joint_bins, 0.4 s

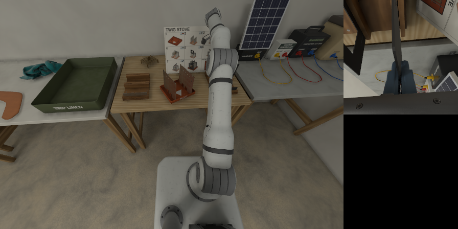R joints 6 53 37 -35 84 82, 780 -203 178, 5 -58 -81, 100 8 0, 2. Torso joints 343. Base. Camera -3 150 564, 58 0 -81, 0 -100 0

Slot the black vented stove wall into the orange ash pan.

112 97 160 128 127 128 0 128 128 128 128
